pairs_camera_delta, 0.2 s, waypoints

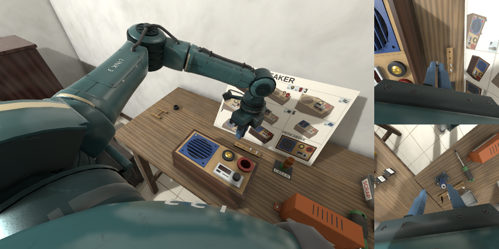R 531 254 110, 0 70 71, -52 -61 60, 49. L 195 37 527, 1 70 71, 83 -41 39, 8. Base. Head 37 45. Camera 1320, 0 -71 -71

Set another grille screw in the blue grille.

R: position x=+0 y=+0 z=+0 | L: position x=-25 y=-18 z=-30 rotation rx=-0.5 ry=-3.5 rz=-3.5 grip=-8 | base forward=+0 left=+0 turn_left=+0.0
